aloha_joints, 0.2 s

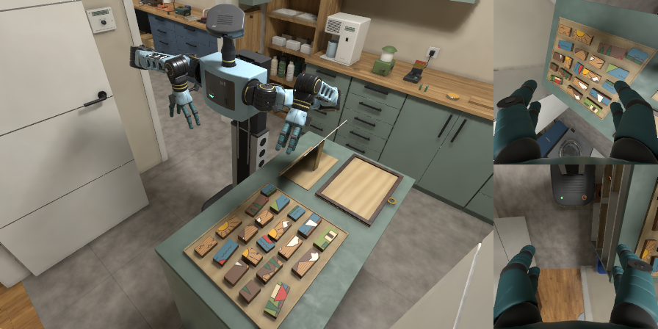R joints 111 13 -82 101 113 -98 1, 346 29 1169, 0 0 -100, 0 100 0, 112, tips 19 -66 131, 19 66 131, -19 66 131, -19 -66 131. L joints 97 137 -56 132 -72 90 -161, 256 488 1210, 52 9 -85, -79 -32 -52, 110, tips 19 63 131, 19 -63 131, -19 -63 131, -19 63 131. Torso joints 749. Base. Camera 911 880 1787, -56 -49 -66, -67 74 2
[1.687, 2.385, -0.985, 2.301, -1.251, 1.563, -2.805, 0.98, 0.019, 0.063, 0.131, 0.019, -0.063, 0.131, -0.019, -0.063, 0.131, -0.019, 0.063, 0.131, 1.937, 0.236, -1.439, 1.767, 1.967, -1.706, 0.012, 1.00, 0.019, -0.066, 0.131, 0.019, 0.066, 0.131, -0.019, 0.066, 0.131, -0.019, -0.066, 0.131, 0.749, 0.000, 0.000, 0.000]

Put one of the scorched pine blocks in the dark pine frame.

[1.619, 2.262, -1.053, 2.387, -1.391, 1.498, -2.533, 0.79, 0.019, 0.051, 0.131, 0.019, -0.052, 0.131, -0.019, -0.052, 0.131, -0.019, 0.051, 0.131, 1.939, 0.236, -1.437, 1.763, 1.969, -1.709, 0.009, 1.00, 0.019, -0.066, 0.131, 0.019, 0.066, 0.131, -0.019, 0.066, 0.131, -0.019, -0.066, 0.131, 0.747, 0.000, 0.000, 0.000]
